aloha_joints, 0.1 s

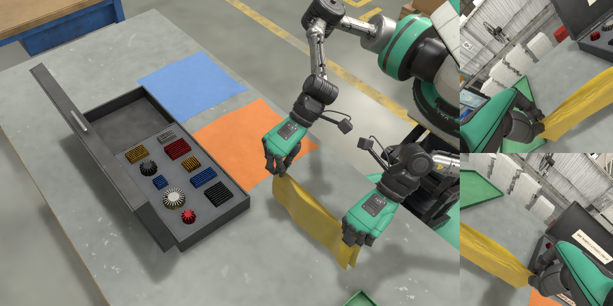R joints -42 147 71 85 82 -64 55, 684 -118 155, 8 0 -100, 100 0 8, 0, tips 15 36 125, 23 49 125, 7 51 125, -10 43 56, -22 42 51. L joints 131 33 -99 83 76 -70 54, 687 114 154, 7 2 -100, -100 0 -7, 0, tips 15 -35 125, 24 -49 125, 6 -49 126, -10 -43 56, -22 -42 51. Torso joints 118. Base. Camera 1171 340 1003, -38 -52 -76, -79 61 -2
[2.287, 0.575, -1.736, 1.452, 1.334, -1.229, 0.934, 0.00, 0.015, -0.035, 0.125, 0.024, -0.049, 0.125, 0.006, -0.049, 0.126, -0.010, -0.043, 0.056, -0.022, -0.042, 0.051, -0.726, 2.561, 1.231, 1.484, 1.440, -1.118, 0.962, 0.00, 0.015, 0.036, 0.125, 0.023, 0.049, 0.125, 0.007, 0.051, 0.125, -0.010, 0.043, 0.056, -0.022, 0.042, 0.051, 0.118, 0.000, 0.000, 0.000]

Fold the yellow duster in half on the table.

[2.282, 0.555, -1.733, 1.408, 1.336, -1.218, 0.913, 0.00, 0.020, -0.072, 0.107, 0.018, -0.031, 0.117, 0.004, -0.031, 0.115, -0.010, -0.043, 0.056, -0.022, -0.042, 0.051, -0.857, 2.559, 1.410, 1.434, 1.333, -1.203, 0.919, 0.00, 0.019, 0.071, 0.107, 0.018, 0.032, 0.117, 0.004, 0.036, 0.116, -0.010, 0.043, 0.056, -0.021, 0.041, 0.051, 0.120, 0.000, 0.000, 0.000]
